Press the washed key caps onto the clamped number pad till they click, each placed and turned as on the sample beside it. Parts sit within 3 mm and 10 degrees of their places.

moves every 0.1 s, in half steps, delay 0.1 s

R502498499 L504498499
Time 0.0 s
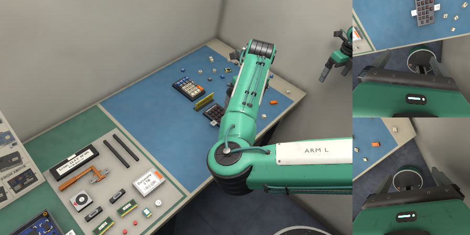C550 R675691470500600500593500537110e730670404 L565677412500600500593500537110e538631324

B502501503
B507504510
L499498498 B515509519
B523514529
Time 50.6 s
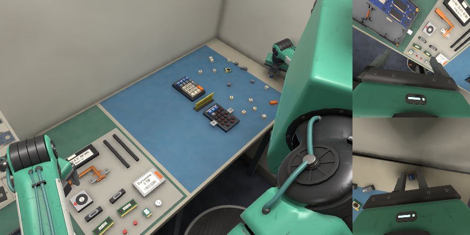C550 R639734527517593532588500453030e656669422 L435677322500600500539500592110e479631240

R502498499500498500470
hold
R502498499500500500500
hold
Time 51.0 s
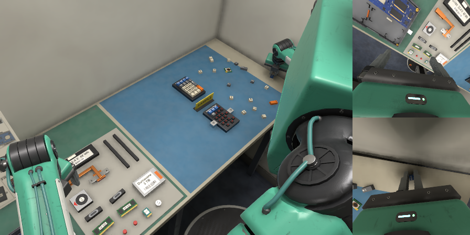C550 R639734527517593532589500454014e657669422 L435677321500600500539500592110e479631240

hold
hold
R501482497
R499464498
R493442492
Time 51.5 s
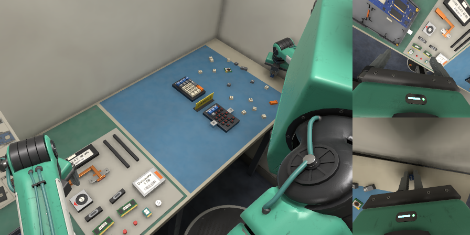C550 R639732527517593532588500453014e657668422 L435677322500600500539500592110e479631240

R482428483
R462436468e510496486
R443454454
R420476438500502500500
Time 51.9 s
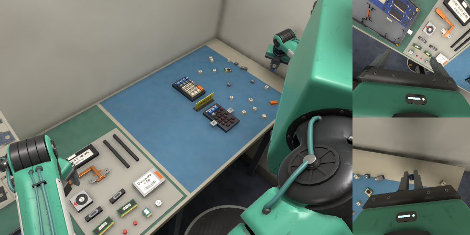C550 R633719522517593532588500453014e660667419 L435677321500600500539500592110e479631240

R407490428
R403498423500506500500
R403500423500512500500e453530465
R402500421501514502500e445532468
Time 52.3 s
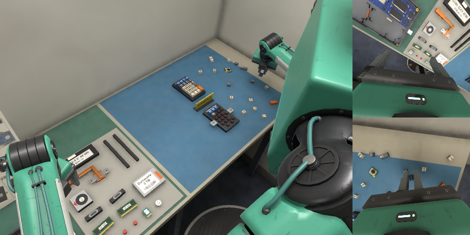C550 R613717507518593532587500450014e654672411 L435677321500600500539500592110e479631240

R400498421499514503500e439532468
R403498423498514501500e433532469
R403498423500516500500e429528469
R403500423500516500500e426526468
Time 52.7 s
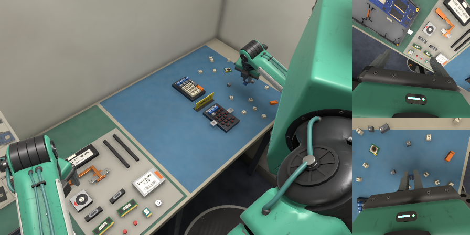C550 R592717490521593529581500441014e641679404 L435677321500600500539500592110e479631240

R403500423500514500500e424522466
R408504425500514500500e425518466
R414510431498516501500e428512467
R432524447498514501500e443508473
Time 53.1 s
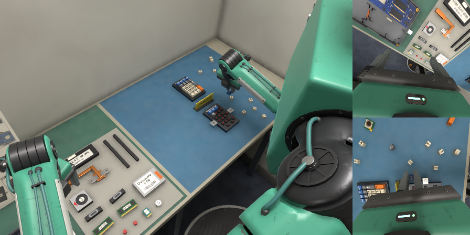C550 R572718474525593527573500432014e626684396 L435677321500600500539500592110e479631240

R451536461501510502500
R473536477501506502500
R491526490
R499512498
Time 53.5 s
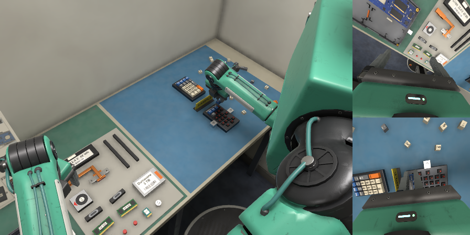C550 R562725466526593525568500427014e617684391 L435677321500600500539500592110e479631240

hold
R503500501
hold
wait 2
R506500498
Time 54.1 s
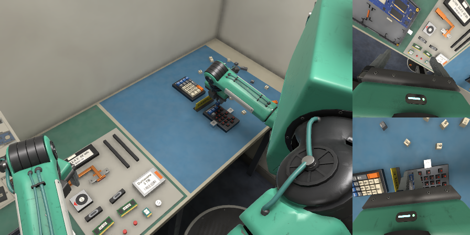C550 R562726466526593525568500427014e616684390 L435677321500600500539500592110e479631240

R509502497500502500500
R509504497
R508506497
R504510499
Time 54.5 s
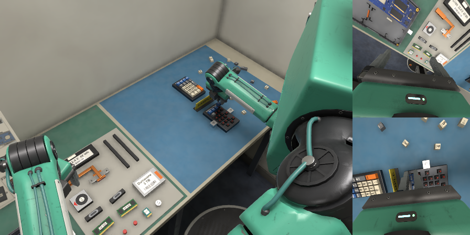C550 R563726466526593525568500426014e617684390 L435677321500600500539500592110e479631240

R503512501
R503512501
R503510501500500500510
R502506499500500500508
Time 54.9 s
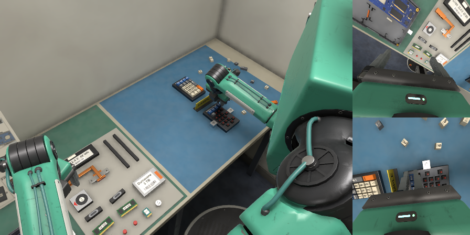C550 R564729466526593525568500426014e617684389 L435677321500600500539500592110e479631240

hold
hold
hold
R503498501
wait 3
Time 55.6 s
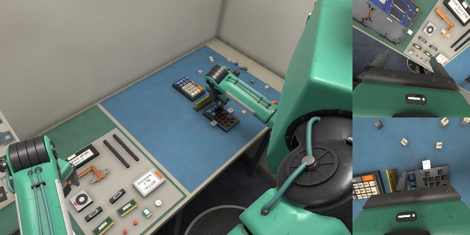C550 R564729466527593525568500426022e617684389 L435677321500600500539500592110e479631240

R503492501
R503486501499500503500
R503490501489500512500
R502498499481500519500
R503500501486500515500
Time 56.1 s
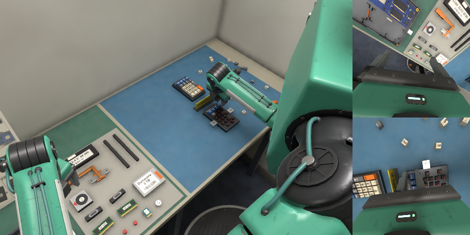C550 R564728466523595522568500426022e617684389 L435677321500600500539500592110e479631240

R503500501494500506500
hold
R502500499500500500478
hold
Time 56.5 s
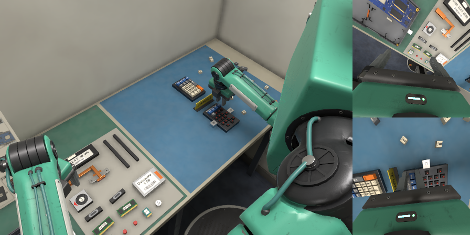C550 R564728466517597515568500427022e617684389 L435677321500600500539500592110e479631240

hold
hold
hold
R500504500
R500510500
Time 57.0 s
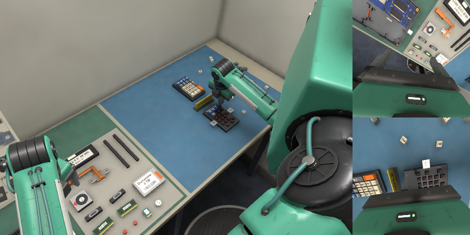C550 R564728466517597516568500426000e617684389 L435677321500600500539500592110e479631240

R502516499
R503520501
R503522501
R504528501e504502505
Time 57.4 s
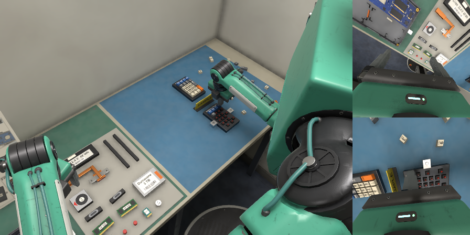C550 R564730466517597516568501426000e617684389 L435677321500600500539500592110e479631240

R504530501e505502503
Re503500501
hold
hold
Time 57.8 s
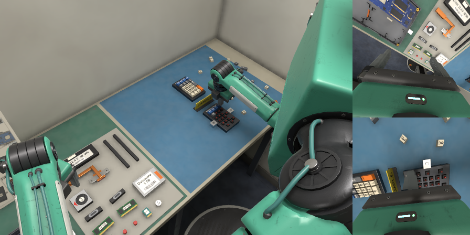C550 R564730466517597516568501426000e617684390 L435677321500600500539500592110e479631241

R504512501
R504494501
R505484503498498501500
R509478508501490502500
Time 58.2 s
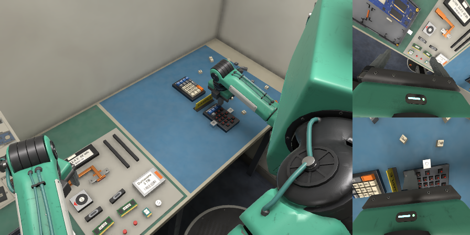C550 R564729466517597515568500427000e617684389 L435678322500600500539500592110e479632241

R523472520499470503500
R540468537497448503530
R560474560494428502500e604478579
R575484581494414502500e625464598
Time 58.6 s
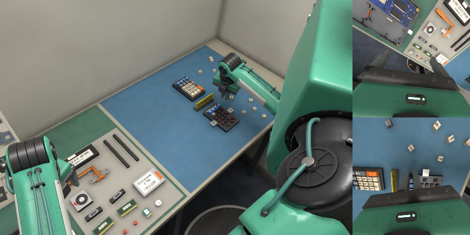C550 R569723471510598518586500448021e625683395 L435677321500600500539500592110e479631240

R586492594492408503500e629446605
R590498594492408503500
R593498596494408500500
R590500594493406498500
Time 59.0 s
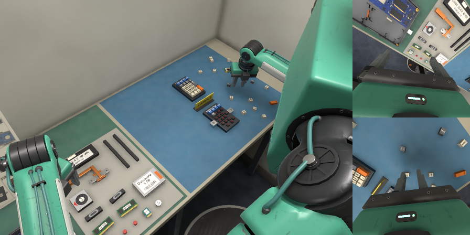C550 R587722491498599515599500514030e652672416 L435677322500600500539500592110e479631240

R585504590493406498500
R580510583495410497500
R564522567497420497500
R547532548497434497500
